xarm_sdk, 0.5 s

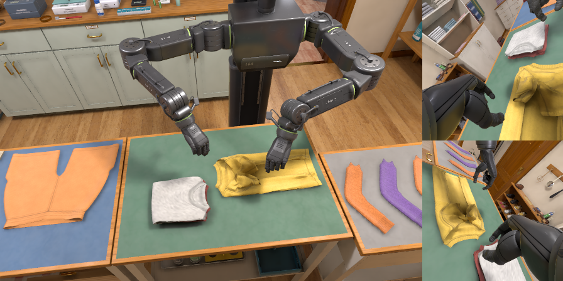R 492 -295 942, 1 0 -100, 80 60 0, 10, tips 12 24 105, 13 55 105, 6 36 63, -8 34 56, -18 33 50. L 568 -65 922, 0 1 -100, -80 60 1, 19, tips 12 -17 104, 13 -61 105, 6 -36 62, -8 -34 55, -18 -33 50. Base. Camera 1080 -286 1695, -64 3 -77, 9 99 -4
right.set_servo_cartesian([492.1, -294.6, 942.3, 179.8, 0.5, 127.1])
right.set_gripper_position(103)
right.move_thumb(12.4, 23.6, 104.6)
right.move_index(12.6, 55.4, 105.4)
right.move_middle(5.5, 36.5, 62.5)
right.move_ring(-8.2, 34.0, 55.5)
right.move_little(-18.2, 32.9, 49.6)
left.set_servo_cartesian([567.8, -64.7, 921.6, 179.7, 0.2, -126.6])
left.set_gripper_position(202)
left.move_thumb(12.3, -16.9, 104.1)
left.move_index(12.8, -61.3, 105.0)
left.move_middle(5.7, -36.0, 62.4)
left.move_ring(-8.3, -34.2, 54.9)
left.move_little(-17.7, -33.0, 50.2)
base.move(0.0, 0.0, 0.0)

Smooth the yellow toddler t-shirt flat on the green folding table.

right.set_servo_cartesian([469.5, -306.1, 926.7, 179.8, 0.0, 135.1])
right.move_thumb(12.4, 23.7, 104.6)
right.move_index(12.5, 55.1, 105.3)
right.move_middle(5.7, 36.6, 61.9)
right.move_ring(-8.2, 34.1, 55.3)
right.move_little(-18.0, 32.9, 49.6)
left.set_servo_cartesian([565.5, -100.4, 897.3, 180.2, 0.3, -131.9])
left.set_gripper_position(203)
left.move_thumb(12.5, -16.7, 104.1)
left.move_middle(5.7, -36.0, 62.5)
left.move_ring(-8.3, -34.3, 54.9)
left.move_little(-17.5, -33.0, 50.2)
base.move(0.0, -0.2, 0.0)
